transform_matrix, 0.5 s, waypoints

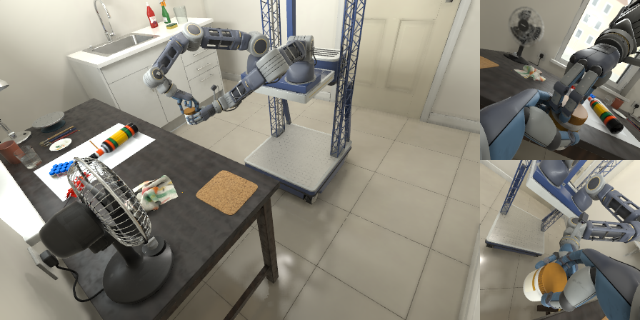R 729 -160 876, 1 -1 -100, -76 65 -2, 49, tips 9 9 104, 21 71 106, 5 71 105, -8 37 46. L 726 -158 847, 43 -88 -21, -90 -44 0, 50, tips 11 -11 104, 18 -73 105, 3 -74 105, -11 -74 102. Camera 1367 811 1457, -53 -56 -64, -64 76 -14
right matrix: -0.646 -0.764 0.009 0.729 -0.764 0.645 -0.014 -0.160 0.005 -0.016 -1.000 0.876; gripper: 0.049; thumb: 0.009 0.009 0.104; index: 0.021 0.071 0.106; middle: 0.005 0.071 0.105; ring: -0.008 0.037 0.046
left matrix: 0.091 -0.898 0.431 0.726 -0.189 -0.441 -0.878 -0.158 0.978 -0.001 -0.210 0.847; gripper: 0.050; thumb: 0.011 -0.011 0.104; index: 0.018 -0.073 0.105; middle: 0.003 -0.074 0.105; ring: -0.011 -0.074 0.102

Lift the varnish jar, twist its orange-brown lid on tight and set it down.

right matrix: -0.663 -0.748 0.013 0.729 -0.748 0.663 -0.015 -0.160 0.003 -0.020 -1.000 0.875; gripper: 0.034; thumb: 0.024 0.055 0.086; index: 0.018 0.050 0.102; middle: 0.005 0.047 0.097
left matrix: 0.096 -0.883 0.459 0.726 -0.187 -0.469 -0.864 -0.158 0.978 -0.003 -0.210 0.847; gripper: 0.035; thumb: 0.019 -0.054 0.087; index: 0.017 -0.046 0.101; middle: 0.004 -0.059 0.102; ring: -0.011 -0.066 0.101
